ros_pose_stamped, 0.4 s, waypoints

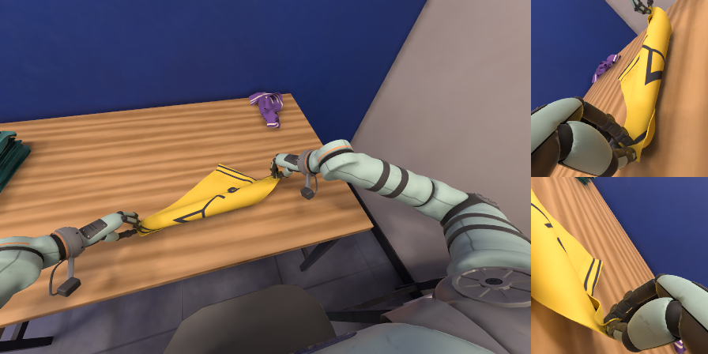R 457 -161 897, 16 11 -98, 81 55 19, 0, tips 14 41 102, 20 46 105, 4 45 104. L 406 248 851, 20 -19 -96, -68 68 -28, 0, tips 15 -36 103, 19 -46 105, 4 -47 104. Base. Head -15 45. Camera 146 -21 1340, 57 -18 -80, -26 -97 4
right_pose: {position: {x: 0.4571, y: -0.1606, z: 0.8968}, orientation: {x: 0.465, y: 0.880, z: 0.086, w: 0.043}}
right_gripper: {position: 0.0000}
right_thumb: {thumb_x: 0.0142, thumb_y: 0.0410, thumb_z: 0.1017}
right_index: {index_x: 0.0195, index_y: 0.0460, index_z: 0.1050}
right_middle: {middle_x: 0.0037, middle_y: 0.0451, middle_z: 0.1039}
left_pose: {position: {x: 0.4060, y: 0.2481, z: 0.8506}, orientation: {x: -0.379, y: 0.915, z: -0.129, w: 0.055}}
left_gripper: {position: 0.0000}
left_thumb: {thumb_x: 0.0148, thumb_y: -0.0364, thumb_z: 0.1029}
left_index: {index_x: 0.0191, index_y: -0.0464, index_z: 0.1050}
left_middle: {middle_x: 0.0038, middle_y: -0.0465, middle_z: 0.1042}
base: {forward: 0.0000, left: 0.0000, turn_left: 0.000}
head: {pan: -0.262, tilt: 0.786}

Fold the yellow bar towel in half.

right_pose: {position: {x: 0.4786, y: -0.1573, z: 0.8918}, orientation: {x: 0.585, y: 0.808, z: 0.060, w: 0.044}}
right_thumb: {thumb_x: 0.0149, thumb_y: 0.0530, thumb_z: 0.0955}
right_index: {index_x: 0.0171, index_y: 0.0339, index_z: 0.0997}
right_middle: {middle_x: 0.0034, middle_y: 0.0418, middle_z: 0.1020}
left_pose: {position: {x: 0.4060, y: 0.2483, z: 0.8506}, orientation: {x: -0.379, y: 0.915, z: -0.129, w: 0.055}}
left_gripper: {position: 0.0001}
left_thumb: {thumb_x: 0.0146, thumb_y: -0.0519, thumb_z: 0.0954}
left_index: {index_x: 0.0168, index_y: -0.0337, index_z: 0.0998}
left_middle: {middle_x: 0.0040, middle_y: -0.0415, middle_z: 0.1017}
head: {pan: -0.260, tilt: 0.785}
